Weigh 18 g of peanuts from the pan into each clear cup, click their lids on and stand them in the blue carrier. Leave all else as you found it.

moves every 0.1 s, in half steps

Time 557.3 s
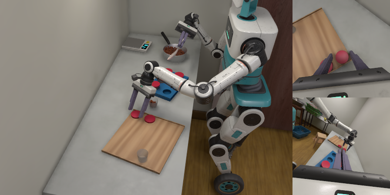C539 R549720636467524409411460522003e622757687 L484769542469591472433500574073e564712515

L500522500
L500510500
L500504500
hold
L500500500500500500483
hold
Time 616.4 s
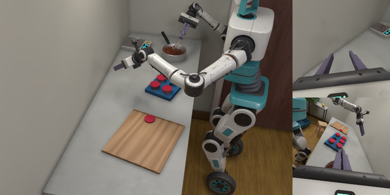C539 R556730681461542418409468527003e644743718 L462733602445563555571501570067e551698511

R519514492509512537500e568542455
R516518491509514543500
R516520489509514545500
R512522490509514545500
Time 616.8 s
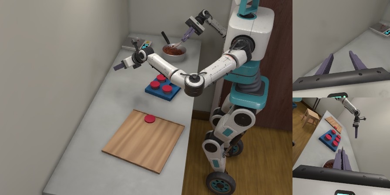C539 R560734679440531426429438533003e661752706 L462733602445563555572501570067e551698511

R508522491510514541500
R505520494508512533500
R503518495507510525500
R501512496505506517500
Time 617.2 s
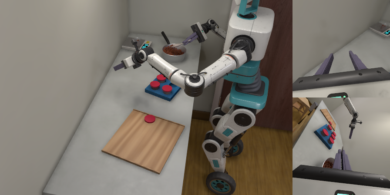C539 R561738678426517434451420534003e672757690 L462733602445563555571501570067e551698511

R499506496503504510500
R499504498501502504500
R500502500501500502500
hold
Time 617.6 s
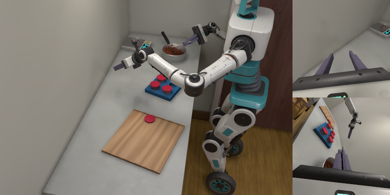C539 R561739677424515436456417534003e673758687 L462733602445563555571501570067e551698511

hold
R490498501500502500500
R476498503501506502500
R454498507501512502500e469510488
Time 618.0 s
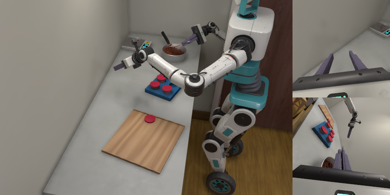C539 R559739678423514437457417534003e672758686 L462733602445563555571501570067e551698511

R432500511502518501500e458510485
R413498515505524503500e447510484
R402498520505528503500e438508481
R394498523505528503500e431506478
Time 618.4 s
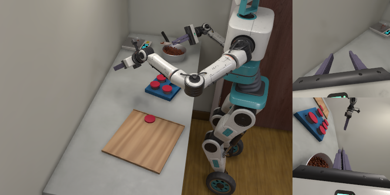C539 R541739681414514451464415539003e660760683 L462733602445563555571501570067e551698511

R392496523505528503500
R393498525505530503500
R391498528505530503500
R389498528505530503500
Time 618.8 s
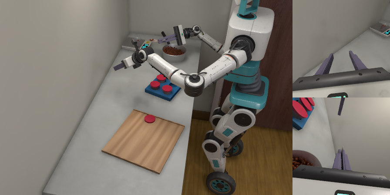C539 R520738685406513468473413542003e643760678 L462733602445563555571501570067e551698511

R390498530505530503500
R391496532503530503500
R397496532500528500500
R420492532489520497500
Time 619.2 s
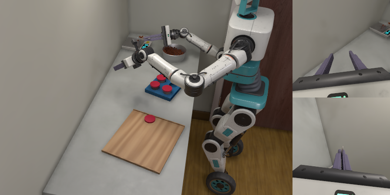C539 R493737693401512490485412545003e625754671 L462733602445563555571501570067e551698511

R446486530475514493500e442470494
R472484531463508488500e458476512
R487482533457502488500e469478530
R491480534457500488500e474478541
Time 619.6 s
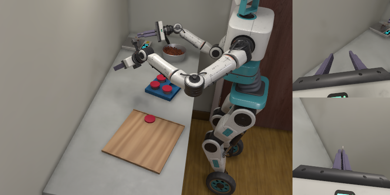C539 R485734699402517493482427566003e615749674 L462733602445563555571501570067e551698511

R493474533459500489500e470476534
R492472531462500490500e467474524
R492472529464500490500
R492476531468500491500
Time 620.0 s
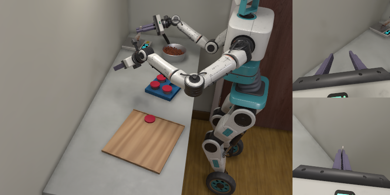C539 R483728706403522487477452585003e608743680 L462733602445563555571501570067e551698511

R491478532468502491500
R491480534468502491500
R492482536469500492500
R492486536469500492500
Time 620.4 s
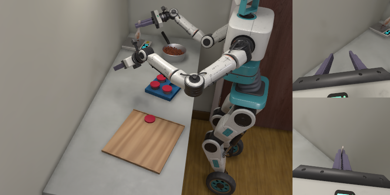C539 R481724714405525481475475594003e602736686 L462733602445563555571501570067e551698511

R491488534471500492500
R492488529475500493500
R493492525477500494500
R495496518484502496500
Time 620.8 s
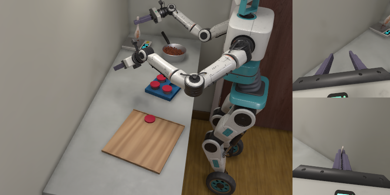C539 R479721720406525476474497596003e598728692 L462733602445563555571501570067e551698511

R497498511491502498500
R499500504498500499500
R501500502
R500500500500500500500
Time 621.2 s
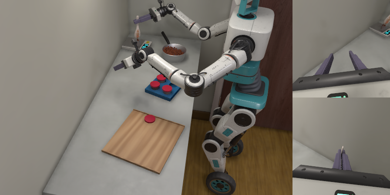C539 R479721722407526475474501597003e598727693 L462733602445563555571501570067e551698511

hold
R500500500
hold
hold
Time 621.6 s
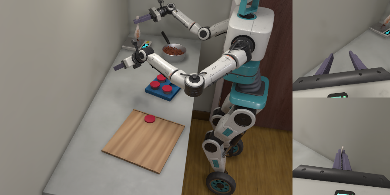C539 R479721722407525475474501597003e598727693 L462733602445563555571501570067e551698511

R501492496504500501500
R505484488509500502500
R511474474514498504500
R524468460518494505500
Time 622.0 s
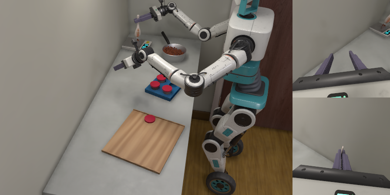C539 R480718719406525476474494596003e598729691 L462733602445563555571501570067e551698511

R550476444517484508500
R578490431515476508500e535548477
R595500424510472507500e541552476
R598504423508470506500e544548481
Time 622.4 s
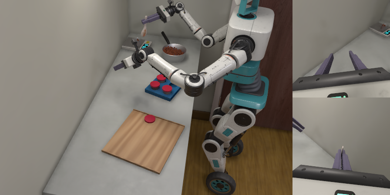C539 R496715705409524466462481590003e605739686 L462733602445563555572501570067e551698511

R599506425508468506500e546542487
R601506427508468506500e544538487
R602508429508468506500e544536487
R602508429508468506500e545532489
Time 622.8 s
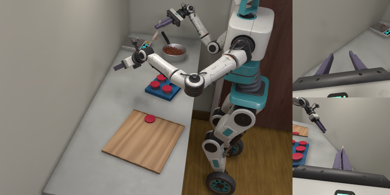C539 R515716691416523451446475580003e615748682 L462733602445563555572501570067e551698511

R603508430506468507500e545528489
R601508433508468506500e552528501
R602508435508468506500e573528529
R602510437508468506500e580526539
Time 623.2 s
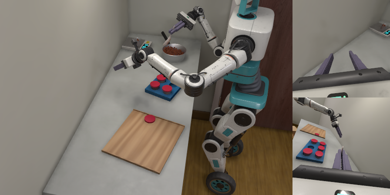C539 R540717674429523433430466563003e628754683 L462733602445563555572501570067e551698511

R593510441506472507500e578518538
R581506449506474505500e559512524
R558504464503480503500
R534504480502488501500
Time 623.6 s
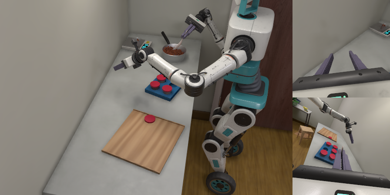C539 R557719663441524423421461548003e641757688 L462733602445563555571501570067e551698511

R516502491
R506500498500498500500
hold
hold
